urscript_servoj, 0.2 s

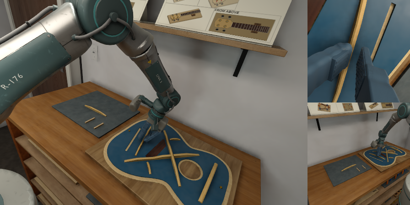R joints 17 48 90 18 56 -44, 584 -106 51, -12 30 -94, -23 92 33, 12. Torso joints 273. Base. Camera 88 -383 548, 79 39 -47, 51 -85 14
servoj([0.3000, 0.8401, 1.5685, 0.3127, 0.9698, -0.7635])
rq_move(221)
set_torso([0.273])
set_base([0.000, 0.000, 0.0000])

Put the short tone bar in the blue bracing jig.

servoj([0.2493, 0.8277, 1.5582, 0.2947, 1.0021, -0.7904])
set_base([0.000, 0.000, -0.0003])
